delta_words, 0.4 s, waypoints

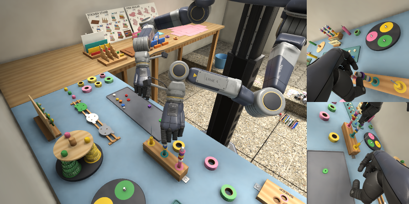R -28 501 677, 0 100 -3, 6 -3 -100, 11, tips 17 28 106, 18 65 108, 7 43 74, -10 40 66, -21 39 60. L 48 500 428, -1 100 -2, 18 3 98, 9, tips 17 -30 107, 18 -64 108, 6 -44 74, -10 -40 66, -21 -39 59. Base. Camera 1444, 0 62 79, 100 0 0

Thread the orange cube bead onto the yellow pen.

R down 1 close 1t500500500m500500500r500500500l500500500 L away 2 ccw 39 close 1t500500500i500500500m500500500r500500500l501500500 B500500500
